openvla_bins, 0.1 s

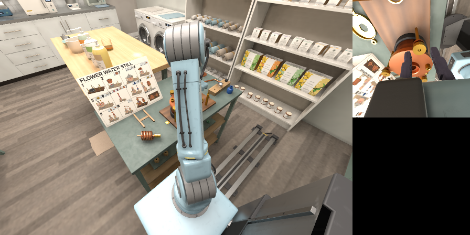R 102 -153 783, 0 66 75, 65 57 -50, 37. Base. Camera 643, 0 -66 -75

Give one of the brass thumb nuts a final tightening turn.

128 128 128 128 128 128 130 128 128 128
